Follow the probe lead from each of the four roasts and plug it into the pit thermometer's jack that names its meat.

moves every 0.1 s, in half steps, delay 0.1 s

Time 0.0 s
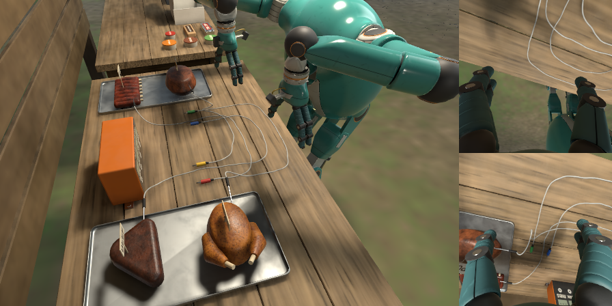C544 R494625485499600499551500414126t500425646i512574647m488574647e471578556 L536626407500600501448499586126t500575645i512426647m488426647e608579387

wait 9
R499500501500502500500t500501500i500499500m500499500
R492504514499510501500t500509500i500491500m500491500
R484510531500520503500t500512500i500488500m500488500
R474514547499528504500t500511500i500489500m500489500
R470516554499532504500t500508499i500490499m500490499
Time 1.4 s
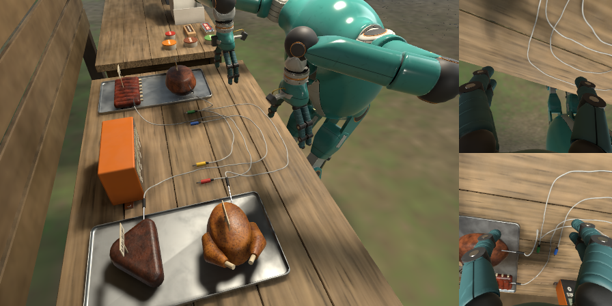C544 R492626490498600499542500409111t500435646i512563647m488563647e470578560 L536626407500600501448499586126t500575645i512426647m488426647e608579387

R473514549499526504500t500506500i500489500m500489500
R478512537500518503500t500506500i500489500m500489500
R488506521t500506500i500488500m500488500
Rt500507500i500489496m500489496
R500500500500500500500t500508500i500489491m500489491
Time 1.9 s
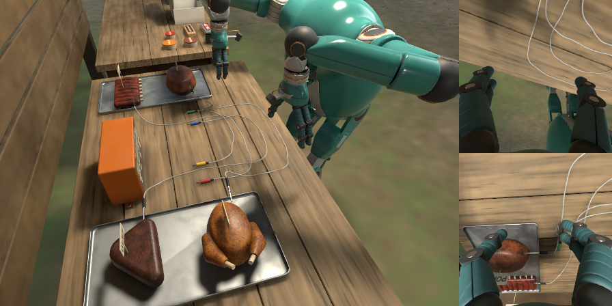C544 R486629500495600499526500403084t500445646i512547647m488547647e470579573 L536626407500600501448499586126t500575645i512426647m488426647e608579387

Rt500508500i500487485m500487485
Rt500509497i500489488m500489488
Rt500509493i500489493m500489493
Rt500509489i500490497m500490497 B501502500
Rt500512487i500494499m500494499 B503506500
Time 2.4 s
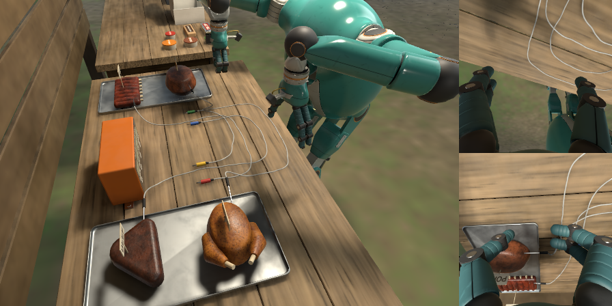C544 R486629500495600499525500403052t500459641i512528631m488528631e470579573 L536626407500600500448500586126t500575645i512426647m488426647e608579387

Rt500511490i500494499m500494499 B506510500
Rt500509495i500496500m500496500 B508514500
Rt500506498 B510517500
Rt500505500i500498500m500498500 B511520499
Rt500504500i500500499m500500499 B513524499
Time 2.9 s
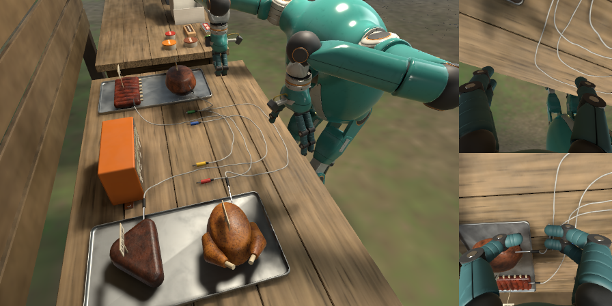C544 R486629491495600499525500403029t500474629i512520631m488520631e470579564 L537626398500600500449500586126t500575645i512426647m488426647e608579377

Rt500506499i500498499m500498499 B515527500
Rt500504500i500499500m500499500 B516529500
Rt500503499i500497500m500497500 B517532499
Rt500506497i500494498m500494498 B519534499
Rt500500501i500501500m500501500 B520535500
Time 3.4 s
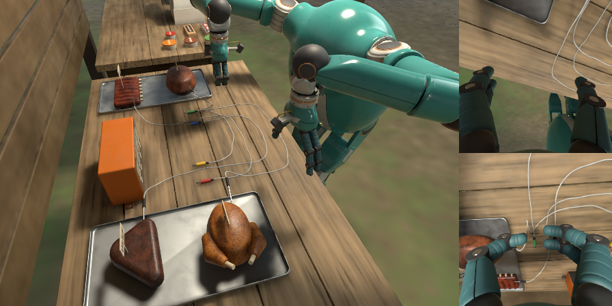C544 R487629474495600499525500403022t500479629i512518630m488518630e471579549 L537625382500600500449500586126t500575645i512426647m488426647e608579363

Rt500499501 B520536500
B521538499
Ri500502501m500502501 B521538499
Rt500499500 B521538499
B521538500
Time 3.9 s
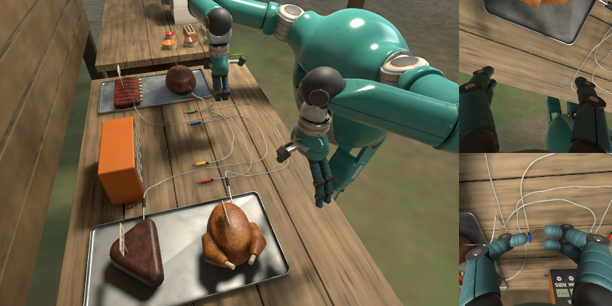C544 R488629451495600499525500403023t500480629i512520630m488520630e472579526 L537626358500600501449499586126t500575645i512426647m488426647e609579340

B521538500
B520536499
B519535499
B519533500
B517531500
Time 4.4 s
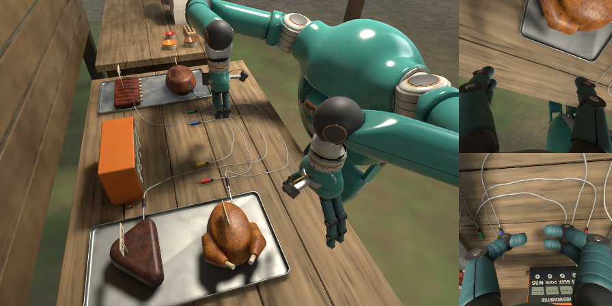C544 R488629428495600499525500403024t500479629i512520630m488520630e473579504 L538626336500600501449499586126t500575645i512426647m488426647e609579316

B516528499
B514525499
B513523500
B511520500
B509516500
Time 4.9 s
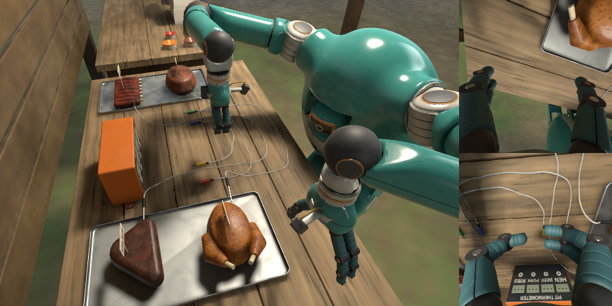C544 R489629412495600499525500403024t500479629i512520630m488520630e473579486 L538626319500600501449499586126t500575645i512426647m488426647e609579299

B506512500
B504508500
B503504500
hold
hold
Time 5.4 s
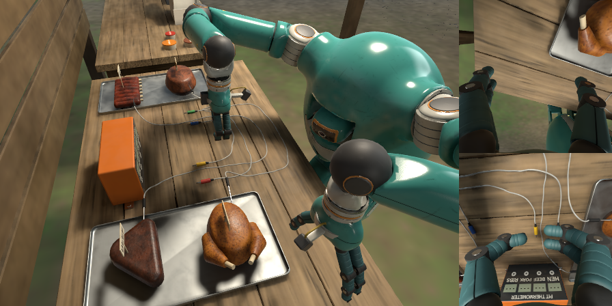C544 R489629406495600499525500403024t500479629i512520630m488520630e473579480 L538626313500600501449499586126t500575645i512426647m488426647e609579292

hold
hold
hold
hold
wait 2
R489514497
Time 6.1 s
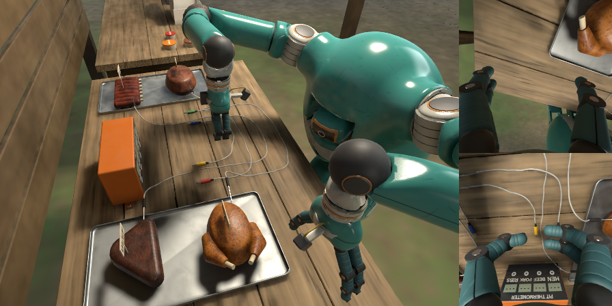C544 R489629406495600499525500403024t500479629i512520630m488520630e473579480 L538626314500600501449499586126t500575645i512426647m488426647e609579292

R476532493
R464548491
R459558491500498500500
R462562491
R470560494
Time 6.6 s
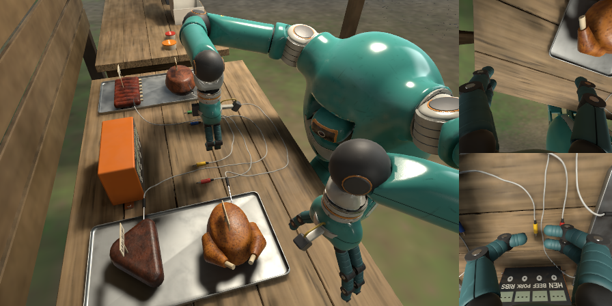C544 R482638405495600499525500403024t500479629i512520630m488520630e472585479 L538626314500600501449499586126t500575645i512426647m488426647e609579292

R480550498
R489538497
R496522499
R499510499
R500502500
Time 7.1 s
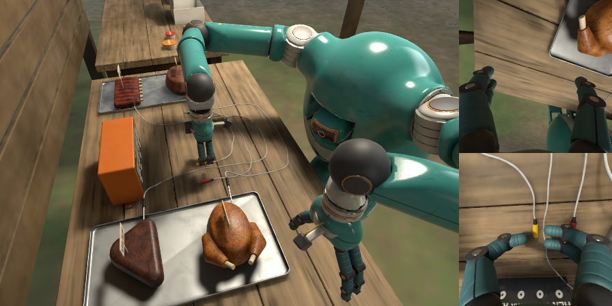C544 R476650404495600499525500403024t500479629i512520630m488520630e471591479 L538626314500600501449499586126t500575645i512426647m488426647e609579292

hold
hold
R500514503t500501500
R500528503t500505499i500497499m500497499
R500534503t500504500i500497500m500497500e500510497
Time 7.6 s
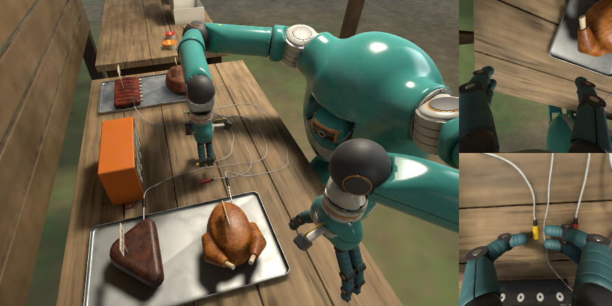C544 R476653404495600499525500403023t500479629i512520630m488520630e471592479 L538626314500600501449499586126t500575645i512426647m488426647e609579292

R500532500t500503499i500497499m500497499
R500526500t500508496i500493497m500493497
R500520500t500500499i500499500m500499500
R500510500t500504498i500495499m500495499
Rt500498502i500500501m500500501
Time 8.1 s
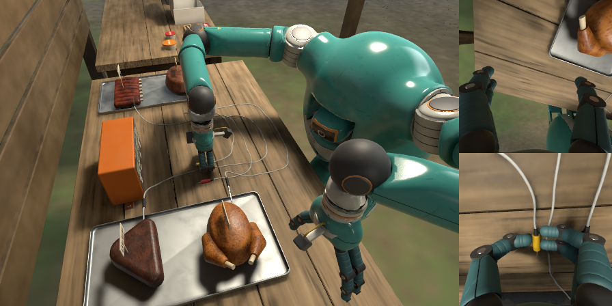C544 R476660404495600499525500403011t500486627i512514629m488514629e471595479 L538626314500600501449499586126t500575645i512426647m488426647e609579292

Rt500504499i500497499m500497499
Rt500497502i500502502m500502502
Rt500502502i500498502m500498502
Rt500503502i500497502m500497502
hold
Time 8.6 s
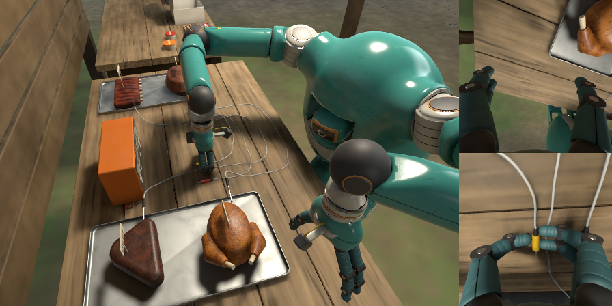C544 R476659404495600498525500403009t500487629i512513630m488513630e471595479 L538626314500600501449499586126t500575645i512426647m488426647e609579292

Rt500499500i500496500m500501500
Rt500502498i500498499m500498499
Rt500508495i500494497m500493497
Rt500514492i500490495m500489495
Rt500514491i500489494m500488494
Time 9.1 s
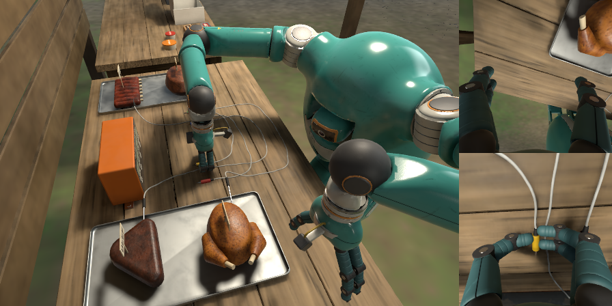C544 R476659404495600498525500403004t500489628i512510630m488511630e471595479 L538626314500600501449499586126t500575645i512426647m488426647e609579292

hold
R499496501t500513491i500489494m500488494
R499486501
R500472500500498500500
R497460500
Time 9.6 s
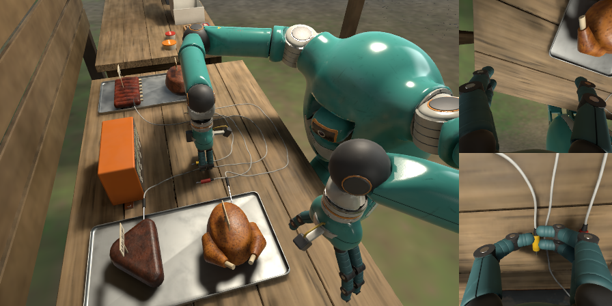C544 R476657404495600499525500403003t500490629i512509629m488511630e471594479 L538626314500600501449499586126t500575645i512426647m488426647e609579292

R479456508500498500500
R456458514500498500500
R431470520500496500500
R413484524500496500500
R408496515500496500500
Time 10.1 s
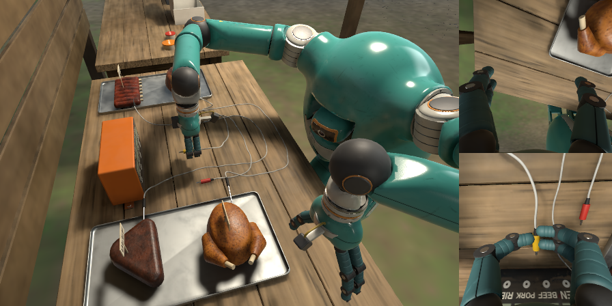C544 R465648407495600498528500404003t500490629i512509629m488511630e472590483 L538626314500600501449499586126t500575645i512426647m488426647e609579292

R414504503e498500490
R431508494500496503500
R446510490500496503500
R460508490
R472508492
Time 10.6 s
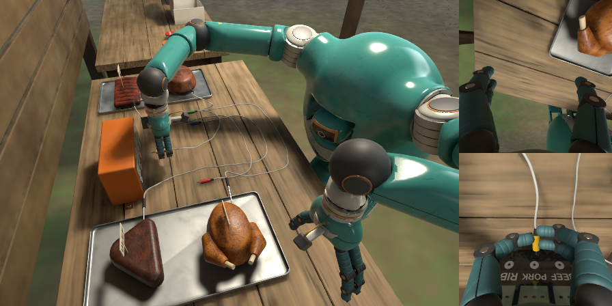C544 R446649407495600498531500405003t500490629i512509629m488511630e471591481 L538626314500600500449499586126t500575645i512426647m488426647e609579292

R484504496
hold
R500500500
hold
hold
R492500500500504500500
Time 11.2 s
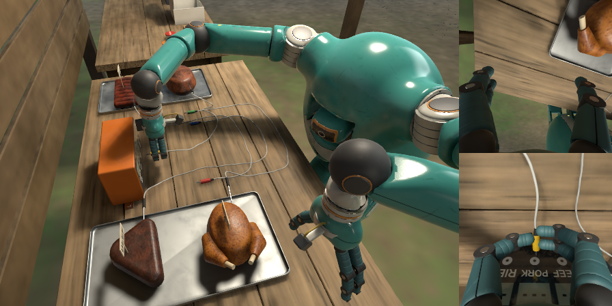C544 R443650407495600498531500405003t500490629i512509629m488511630e471592478 L538626314500600501449499586126t500575645i512426647m488426647e609579292

R484500499500506500500
R484500499
R487500496
R490500496
R491500497
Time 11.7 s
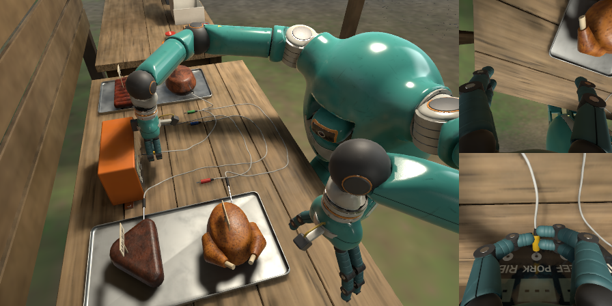C544 R439650406495600499529500404003t500490629i512509629m488511630e471592477 L538626314500600501449499586126t500575645i512426647m488426647e609579292

R490500499
R489498497
R487498496
R483500495
R479500493
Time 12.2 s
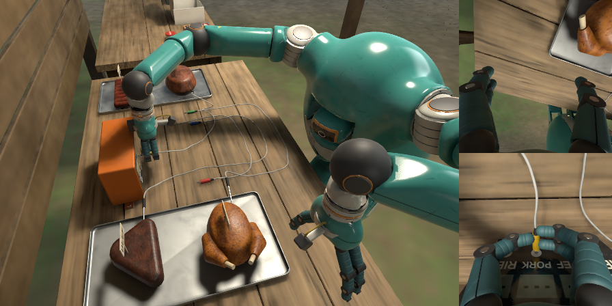C544 R437650406495600499529500404003t500490629i512509629m488511630e471592475 L538626314500600500449499586126t500575645i512426647m488426647e609579292

R479500493
R474498495
R472498495
R477500495
hold
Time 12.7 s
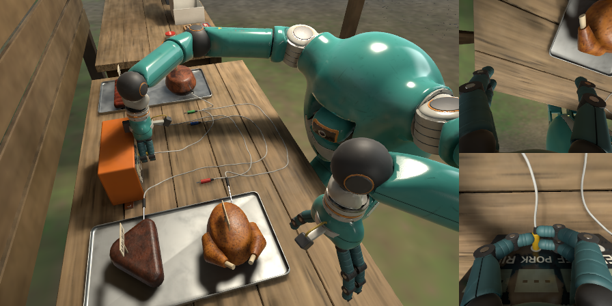C544 R435650405496600499529500404003t500490629i512509630m488511630e471593473 L539625314500600500449499586126t500575645i512426647m488426647e609579292

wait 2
R490500499
R499500501
R501502501
R503502500
hold
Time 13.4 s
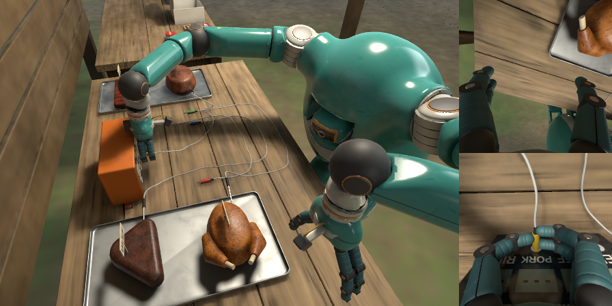C544 R435650405495600499529500404003t500490629i512509629m488511630e471593474 L538626314500600501449499586126t500575645i512426647m488426647e609579292

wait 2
Rt500512492i500490495m500489494
Rt500505496i500497498m500495497
Rt500496499i500504500m500502499
Rt500493501i500507501m500505500
Rt500493501i500508502m500506501
Rt500495501i500505501
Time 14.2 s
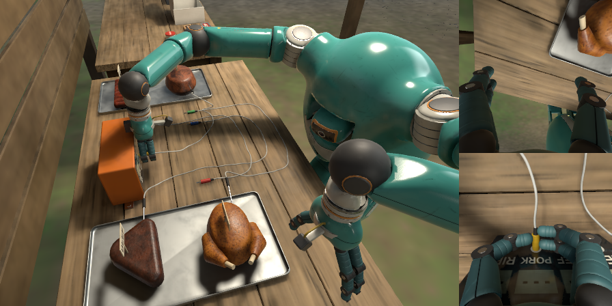C544 R436650405495600499529500404009t500486629i512512630m488513630e471593474 L538626314500600501449499586126t500575645i512426647m488426647e609579292

Rt500498500i500502500m500502500
hold
R500494500t500501500m500499500
R500484500
R501474501
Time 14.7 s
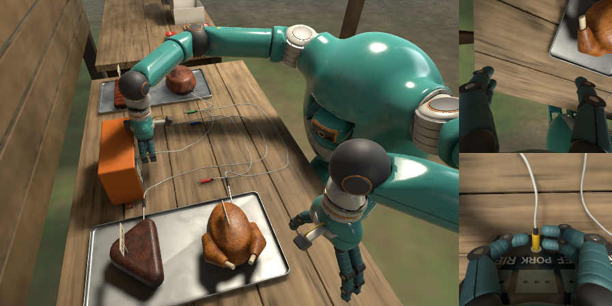C544 R436649405495600499529500404017t500482629i512517630m488517630e471593474 L538626314500600501449499586126t500575645i512426647m488426647e609579292

R504466504
R513466515t500496500i500503500m500504500e503476520
R523470533
R537480554500502500500
R547492573
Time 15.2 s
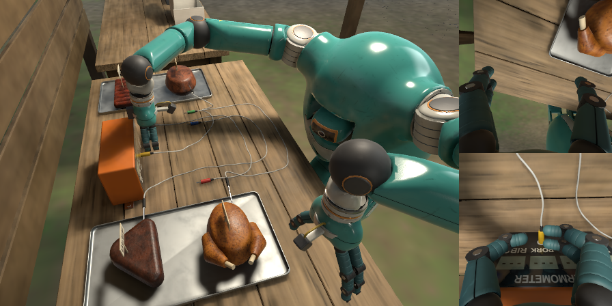C544 R439641410494600498529500404022t500480629i512519630m488519631e471588479 L538626314500600501449499586126t500575645i512426647m488426647e609579292

R550498581
R551502582500502497500
R551506582
R550510581
R550514581
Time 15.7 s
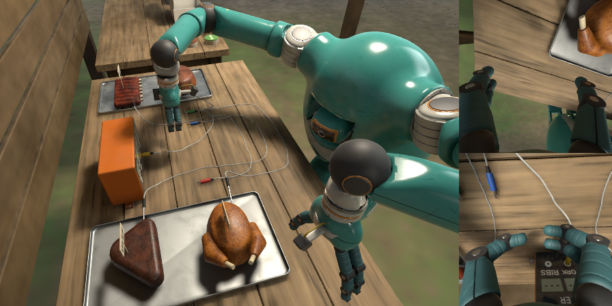C544 R453641432495600498527500404024t500479629i512520630m488520631e478585503 L538626314500600501449499586126t500575645i512426647m488426647e609579292

R551520580501502499500
R545526571
R535530556499502499500
R525530540
R518526531
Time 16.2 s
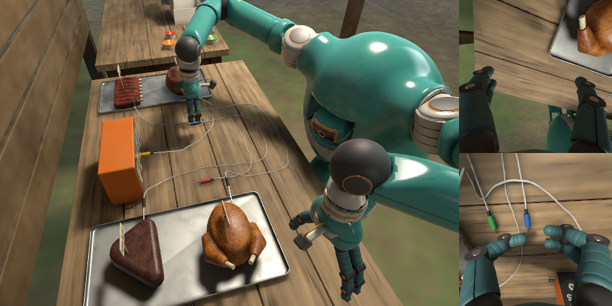C544 R465648451495600498526500403024t500479629i512520630m488520631e490581522 L538626314500600501449499586126t500575645i512426647m488426647e609579292

R512516520
R506508508
hold
hold
hold
R500500500
